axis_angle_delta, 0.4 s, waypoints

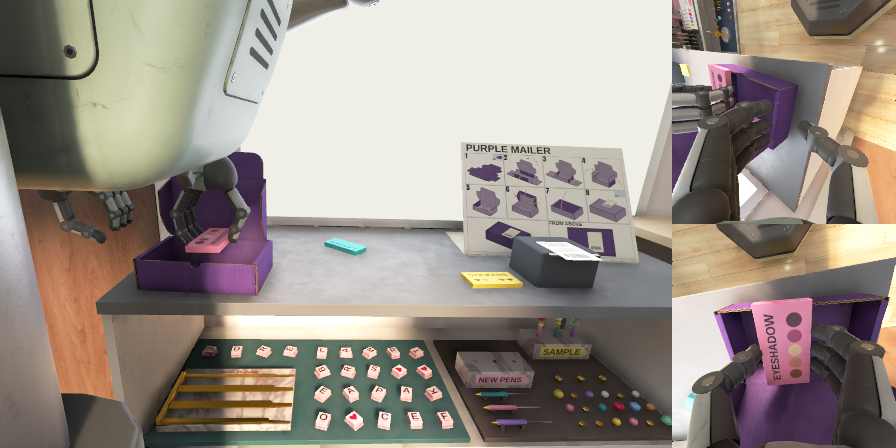R 476 28 819, -1 -1 -100, 7 100 -1, 53, tips 0 -34 145, 23 37 147, 0 37 147, -23 37 147. L 465 211 831, 0 -60 -80, -1 80 -60, 31, tips 0 25 145, 23 -23 146, 0 -23 146, -23 -23 146. Base. Camera -163 -166 1029, 96 -4 -28, -4 -100 4

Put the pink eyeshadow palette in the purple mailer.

right position: 1.2 2.2 -0.4; rotation: 0.57 -0.57 -0.60 0.4; gripper: 3.8; thumb: 0.0 1.4 -0.3; index: 0.0 -0.8 -0.1; middle: 0.0 -0.8 -0.1; ring: 0.0 -0.9 -0.1
left position: 0.0 -0.1 0.0; gripper: 3.1; thumb: 0.0 0.0 0.0; index: 0.0 0.0 0.0; middle: 0.0 0.0 0.0; ring: 0.0 0.0 0.0
base: 0.0 0.0 0.0
